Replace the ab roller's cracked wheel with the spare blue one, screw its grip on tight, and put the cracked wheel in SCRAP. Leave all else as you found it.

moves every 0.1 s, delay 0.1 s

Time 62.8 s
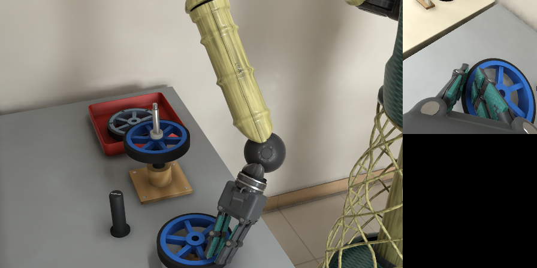C533 R507698440459579454425499566018e496558531

R500486500
R500479500
R501478500
R501482500
R500490500
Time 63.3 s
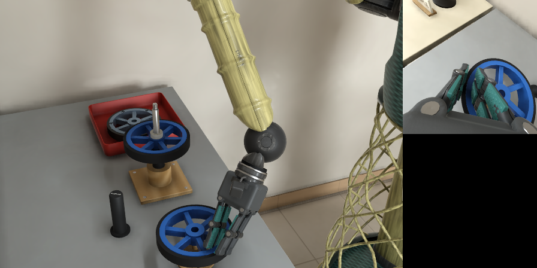C533 R507691440459579454425500566018e498552534

R500496500
hold
hold
hold
R499493501501502500500e504491498
R498485503501504500500e507483500
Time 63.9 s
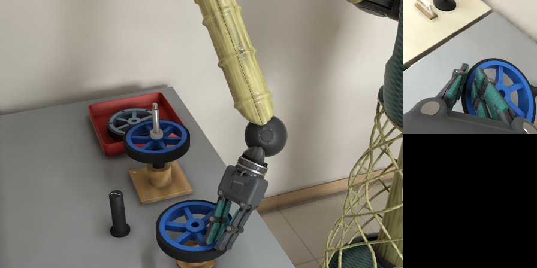C533 R507688440459579454425500566018e498549535

R497473506501507499500e512471504
R495462509502510498500e517462508
R493453510503513498500e523455509
R493450512502515498500e526453512
R491450515502515498500
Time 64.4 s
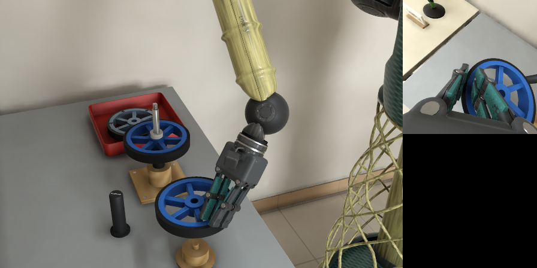C533 R505673444455581462436500577018e505534539

R488453519502515499500
R483458525502516500500
R479465531502516500500
R476468535502517500500
R474471538501517501500
